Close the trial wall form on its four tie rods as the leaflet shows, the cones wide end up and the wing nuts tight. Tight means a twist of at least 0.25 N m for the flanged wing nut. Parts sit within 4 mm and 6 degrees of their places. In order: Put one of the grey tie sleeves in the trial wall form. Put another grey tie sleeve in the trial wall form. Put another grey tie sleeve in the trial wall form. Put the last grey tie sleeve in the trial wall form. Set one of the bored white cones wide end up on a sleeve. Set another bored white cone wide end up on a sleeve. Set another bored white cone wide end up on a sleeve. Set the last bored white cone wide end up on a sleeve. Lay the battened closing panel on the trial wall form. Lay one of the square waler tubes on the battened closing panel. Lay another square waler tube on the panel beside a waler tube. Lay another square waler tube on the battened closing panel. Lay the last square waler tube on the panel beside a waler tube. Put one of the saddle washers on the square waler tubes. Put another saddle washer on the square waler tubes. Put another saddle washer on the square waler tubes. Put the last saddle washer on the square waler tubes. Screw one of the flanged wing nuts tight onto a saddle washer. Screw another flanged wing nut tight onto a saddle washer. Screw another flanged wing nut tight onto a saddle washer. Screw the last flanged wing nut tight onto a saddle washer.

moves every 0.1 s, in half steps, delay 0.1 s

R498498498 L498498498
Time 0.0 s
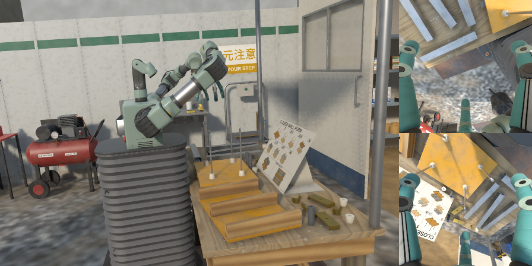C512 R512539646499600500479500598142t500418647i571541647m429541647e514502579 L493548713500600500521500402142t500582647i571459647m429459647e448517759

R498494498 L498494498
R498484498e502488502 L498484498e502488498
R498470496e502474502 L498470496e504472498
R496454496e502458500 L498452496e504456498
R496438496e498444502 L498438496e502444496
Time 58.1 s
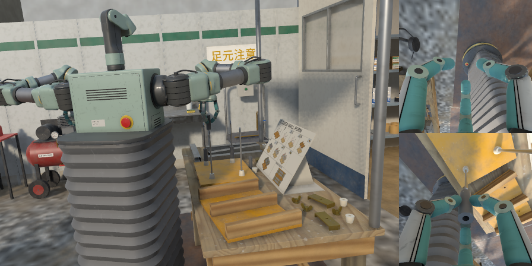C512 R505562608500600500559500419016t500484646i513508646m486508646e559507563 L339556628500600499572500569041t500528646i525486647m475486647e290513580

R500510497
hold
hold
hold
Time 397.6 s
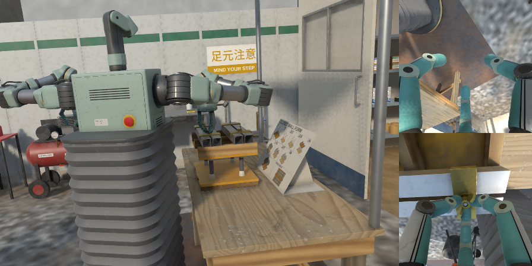C512 R505573608500600500451500413012t500485646i513507646m490507646e560532568 L337556631500600500400500504068t500542647i536479647m464479647e290516583

R503500500500648500500t501510495i489491493m508494495e498504501
R503500500500654500500t501511495i488490493m509493495e498506501
R504500499500656500500t501511495e500504500
R504500499500658500500t501511495e502502499
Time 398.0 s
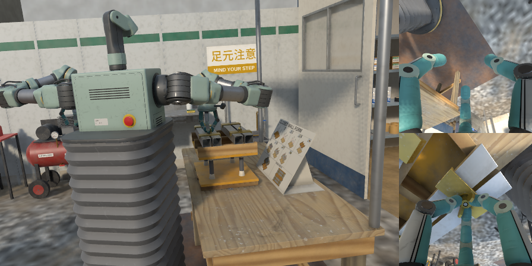C512 R505573608500600499404500471012t500485646i513507646m491507646e560533569 L337556631500600500400500504068t500542647i536479647m464479647e290515583

R504500499500650500500t501508496i490493494m507495496e502502499
R503500497500612500500t500503499i497498499m502498499
Rt500499500i501500500m499500500
Rt500498500i502501500m498501500
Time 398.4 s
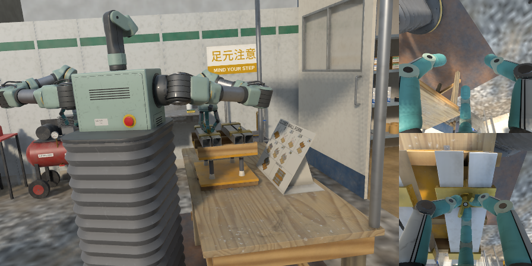C512 R505573608500600499410500543013t500485646i514507646m491508646e560533568 L337556631500600500400500504068t500542647i536479647m464479647e290516582

Rt500497500i502502500m497501500
Rt500496500i503502500m496502500
Rt500488500i510506500m484507500
Rt500483500i515509500m477511499
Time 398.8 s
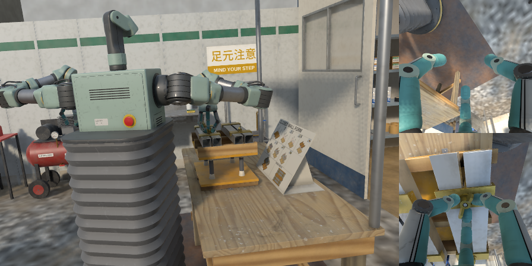C512 R505573608500600499413500549021t500480646i517509646m487510646e560533568 L337556631500600500400500504068t500542647i536479647m464479647e290516582

Rm483508500
Rm492504500
hold
hold
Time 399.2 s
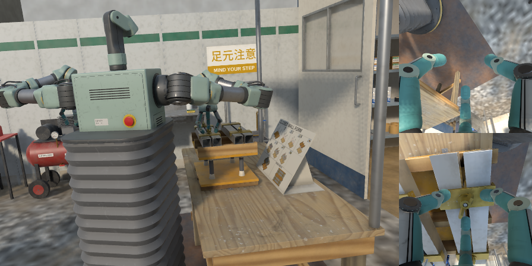C512 R505573608500600499413500549055t500465646i531517646m469518646e560533568 L337556631500600500400500504068t500542647i536479647m464479647e290516582

hold
R500496497
R497496497
R495496497
R492494497
R489494496
R487492498
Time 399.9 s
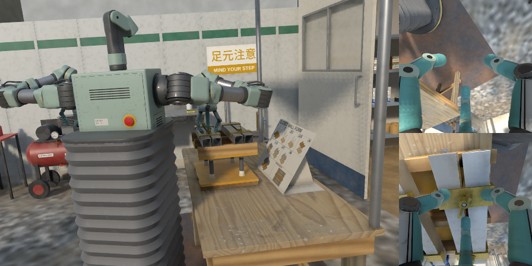C512 R505573608500600499413500549056t500464646i531518646m469518646e560533569 L337556631500600500400500504068t500542647i536479647m464479647e290516582

R486492496
R486492496
R486494496
R483494496
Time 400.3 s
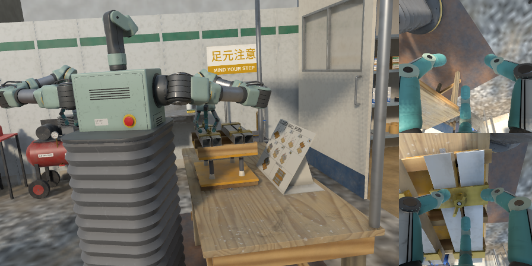C512 R503572608500600499413500549056t500464646i531518646m469518646e559533571 L337556631500600500400500504068t500542647i536479647m464479647e290516582

R471494494e487494525
R455496494e481490536
R448498508
R454498527
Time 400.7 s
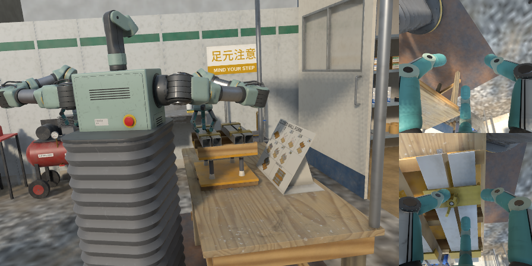C512 R499572608500600499413500549056t500464646i531518646m469518646e557532574 L337556631500600500400500504068t500542647i536479647m464479647e290516582

R473498545
R498498555
R525498550503500500500t500505499
R550498539t500505499
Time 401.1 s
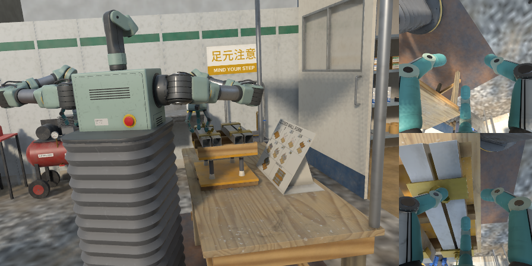C512 R493572612500600498413501549058t500461647i531518646m469518646e553531581 L337556631500600500400500504068t500542647i536479647m464479647e290515583

R559500507
R557500477
R537500451t500497501
R513500438t500495501
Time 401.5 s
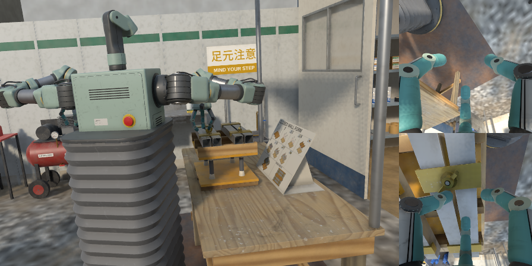C512 R500571616500600500413500549053t500469645i531518646m469518646e556530576 L337556632500600500400500504068t500542647i536479647m464479647e290516583

R481500442t500494502
R457500457t500494502
R446500486t500495501
R445500516
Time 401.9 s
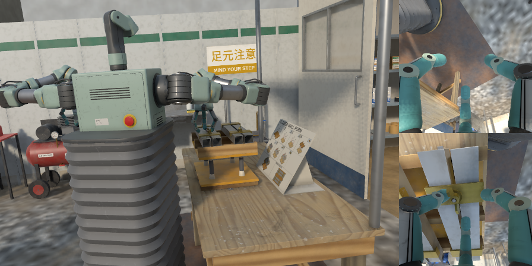C512 R500572608500600500413500549057t500463647i531518646m469518646e558531573 L337556631500600500400500504068t500542647i536479647m464479647e290515582

R465498542
R488498553t500504499
R518498551t500507499
R544498544t500507499
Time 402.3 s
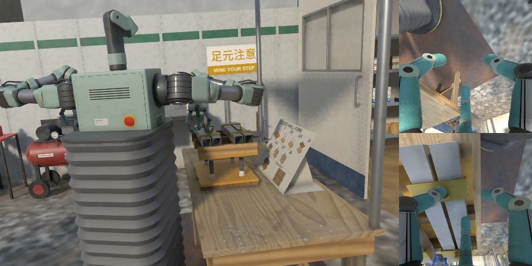C512 R493572611500600499413501549060t500458647i531518646m469518646e553531580 L337556631500600500400500504068t500542647i536479647m464479647e290515583

R561500515
R562500489t500502500
R544500459
R520500440t500496501
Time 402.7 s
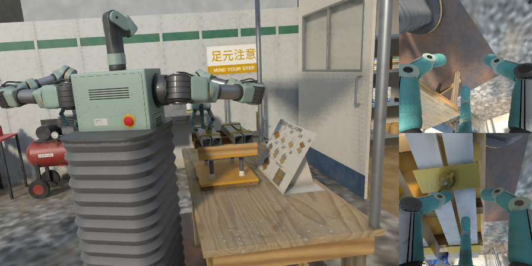C512 R499572616500600500413500549053t500468646i531518646m469518646e555530577 L337556632500600500400500504068t500542647i536479647m464479647e290516583

R487500440t500495501
R464500449t500494501
R448500477t500495501
R444498506t500498500
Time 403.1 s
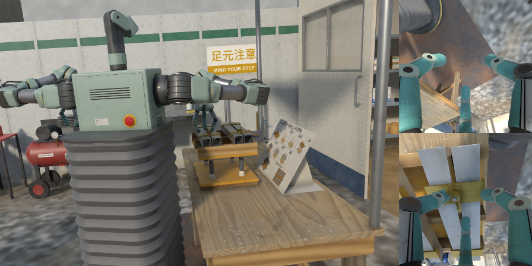C512 R500572609500600500413500549056t500464647i531518646m469518646e558531573 L337556631500600500400500504068t500542647i536479647m464479647e290515582

R459498536
R481498551t500503499
R511498552t500505499
R537498548t500506499
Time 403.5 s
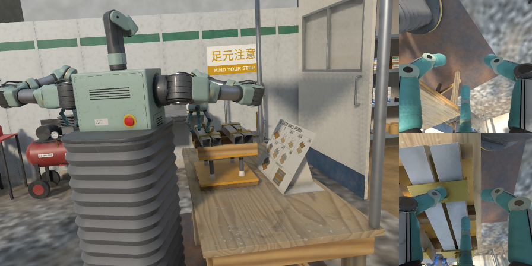C512 R493572611500600499413501549060t500459647i531518646m469518646e553531580 L337556631500600500400500504068t500542647i536479647m464479647e290515583

R558500529t500505500
R562500498
R549500465
R528500444t500496501
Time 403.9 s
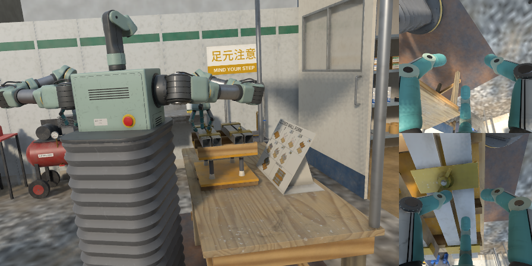C512 R499572617500600500413500550053t500469646i531518646m469518646e555530577 L337556632500600500400500504068t500542647i536479647m464479647e290516583

R496500437t500495501
R471500446t500494501
R450500470t500494501
R443498499
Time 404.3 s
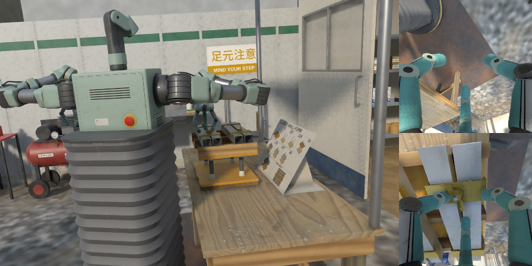C512 R501572609500600500413500549055t500465647i531518646m469518646e558531573 L337556631500600500400500504068t500542647i536479647m464479647e290515582

R453498528
R473498548
R501498552t500505499
R528498550t500506499
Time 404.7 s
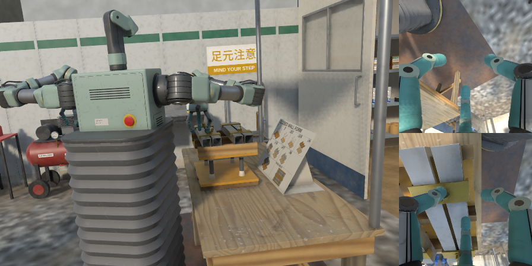C512 R494572611500600499413501549060t500458648i531518646m469518646e553532579 L337556631500600500400500504068t500542647i536479647m464479647e290515583

R547498541t500506499
R554502519t500504499
R549502495t500501500
R540500476
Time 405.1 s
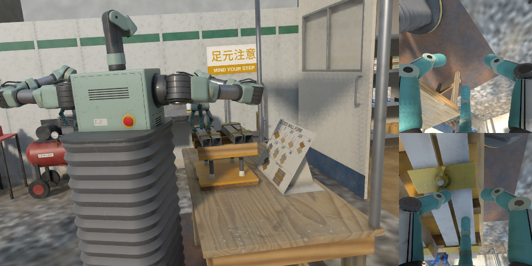C512 R498572617500600500413500550054t500467646i531518646m469518646e554530579 L337556632500600500400500504068t500542647i536479647m464479647e290516583

R527498461t500496501
R517498456t500495501
R509498465t500495501
Rt500495501
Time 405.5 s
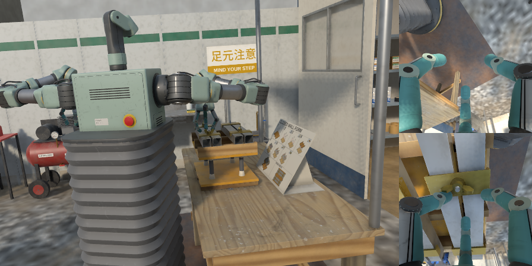C512 R503573613500600500413500549054t500467646i531518646m469518646e558530573 L337556631500600500400500504068t500542647i536479647m464479647e290515582

R502498490t500496501
Rt500496501
hold
hold
